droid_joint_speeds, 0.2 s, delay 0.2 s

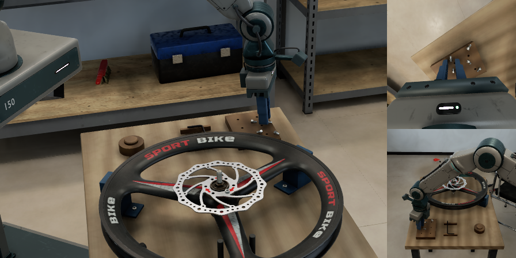R joints -16 58 1 75 -2 42 8, 675 182 37, 8 1 -100, 17 -99 0, 17. Torso joints 554. Camera 1099 -1018 745, -39 77 -50, 90 42 -5

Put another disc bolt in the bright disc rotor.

[0.00, 0.00, 0.00, 0.00, 0.00, -0.01, 0.00, 0.84, 0.000]
